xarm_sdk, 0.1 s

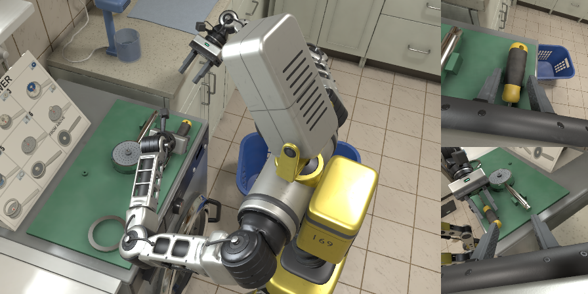R 503 -332 996, 25 81 -54, 96 -30 0, 54. L 451 -175 885, 10 -76 -64, -99 -13 0, 44. Base. Camera -57 604 1996, 26 -57 -78, -89 -46 3
right.set_servo_cartesian([503.0, -331.7, 996.2, 179.7, -57.5, 73.0])
right.set_gripper_position(416)
left.set_servo_cartesian([451.0, -174.8, 885.1, 179.6, -50.0, -82.3])
left.set_gripper_position(337)
base.move(0.0, 0.0, 0.0)

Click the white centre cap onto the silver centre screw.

right.set_servo_cartesian([502.9, -331.7, 996.3, 179.7, -57.5, 73.0])
left.set_servo_cartesian([451.0, -171.4, 906.8, 179.7, -50.1, -82.1])
